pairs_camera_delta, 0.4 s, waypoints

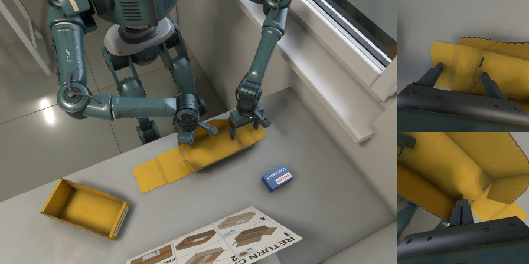R -30 34 961, 2 50 86, -20 85 -49, 2. L 171 -4 1028, 5 58 81, -90 38 -21, 90. Base. Camera 907, -1 -50 -87

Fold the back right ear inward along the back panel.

R: position x=-7 y=+15 z=-19 rotation rx=+0.0 ry=+3.8 rz=+6.2 grip=+40 | L: position x=-1 y=+0 z=+7 rotation rx=+0.0 ry=-0.8 rz=+1.1 | base forward=+0 left=+0 turn_left=+0.0
